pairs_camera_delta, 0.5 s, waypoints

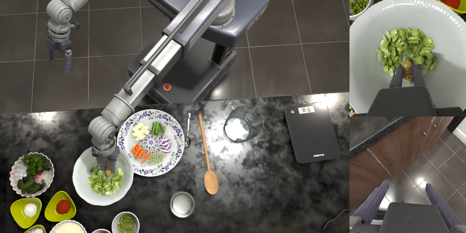R -454 -205 1068, -33 57 75, -76 -64 15, 80. L -236 187 979, -10 63 77, -97 -22 5, 20. Camera 1024, 1 -24 -97

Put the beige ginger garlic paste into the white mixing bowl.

R: position x=+0 y=+1 z=+5 rotation rx=-0.4 ry=-0.3 rz=+0.1 | L: position x=+0 y=+1 z=+5 rotation rx=-0.5 ry=-0.1 rz=+0.0 grip=-1
